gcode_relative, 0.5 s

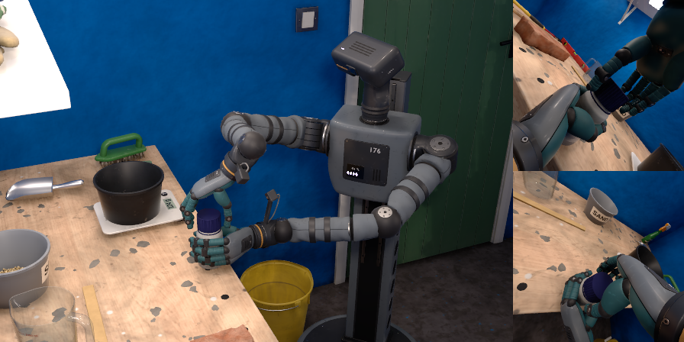R 549 -261 996, 0 0 -100, 37 -93 0, 70, tips 15 4 124, 21 89 125, 4 89 125, -12 90 122, -27 90 109. L 551 -293 949, 26 -97 1, -96 -26 -11, 25, tips 16 -31 121, 22 -73 124, 4 -69 122, -12 -78 122, -26 -82 109. Camera 1789 398 1868, -81 -35 -47, -39 92 0

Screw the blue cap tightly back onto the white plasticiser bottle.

T1 G91 G1 X-2.1 Y0.4 Z-1.4 A0.0 B0.1 C47.3 S69.9
T2 G91 G1 X-5.4 Y-0.2 Z0.0 A-0.1 B-0.1 C-9.7 S10.1
